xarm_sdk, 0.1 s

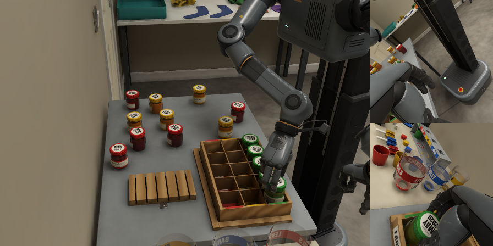R 393 284 109, -1 0 -100, 89 46 -1, 47, tips 16 15 124, 26 79 125, 6 77 125, -14 43 57. L 262 441 128, 0 0 -100, 30 95 0, 60, tips 16 -8 124, 27 -85 125, 6 -85 125, -13 -40 67. Camera 956 889 793, -36 -77 -53, -91 42 0
right.set_servo_cartesian([392.7, 283.9, 108.8, -179.6, -0.3, 117.6])
right.set_gripper_position(414)
right.move_thumb(15.6, 14.8, 123.6)
right.move_index(26.5, 78.8, 124.6)
right.move_middle(5.6, 77.2, 124.7)
right.move_ring(-13.6, 43.2, 56.6)
left.set_servo_cartesian([261.7, 440.8, 127.8, -180.0, 0.2, 162.7])
left.set_gripper_position(530)
left.move_thumb(16.3, -8.4, 123.6)
left.move_index(27.0, -84.6, 125.2)
left.move_middle(5.6, -85.0, 124.8)
left.move_ring(-13.1, -40.4, 66.6)

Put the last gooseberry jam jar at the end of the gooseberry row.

right.set_servo_cartesian([392.4, 283.2, 88.7, -179.6, -0.3, 117.7])
right.set_gripper_position(283)
right.move_thumb(17.5, 35.1, 120.6)
right.move_index(25.6, 68.1, 123.8)
right.move_middle(5.6, 67.4, 122.5)
right.move_ring(-13.5, 43.3, 56.7)
left.set_servo_cartesian([261.2, 440.6, 128.2, -180.0, 0.2, 162.7])
left.set_gripper_position(533)
left.move_thumb(16.4, -8.3, 123.6)
left.move_index(26.6, -84.8, 125.2)
left.move_middle(5.6, -85.2, 124.8)
left.move_ring(-13.2, -40.4, 66.7)
